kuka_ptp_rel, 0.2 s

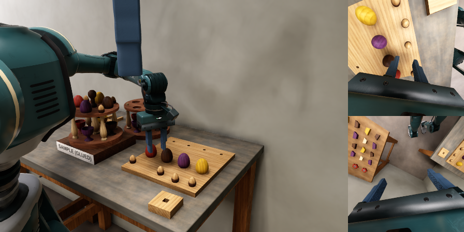R joints 6 134 27 111 -37 98 -146, 298 -291 456, 0 0 -100, 0 100 0, 110. L joints 70 59 -82 126 -104 88 -5, 355 220 100, 0 0 -100, -94 -33 0, 36. Torso joints 458. Base. Camera 303 -603 492, 12 94 -33, 99 -13 -1

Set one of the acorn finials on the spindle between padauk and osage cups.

R: PTP_REL {A1 -0.07, A2 0.05, A3 0.02, A4 -0.04, A5 0.01, A6 -0.03, A7 -0.01}
L: PTP_REL {A1 -0.78, A2 -5.01, A3 -0.72, A4 -2.91, A5 -1.65, A6 0.31, A7 2.61}
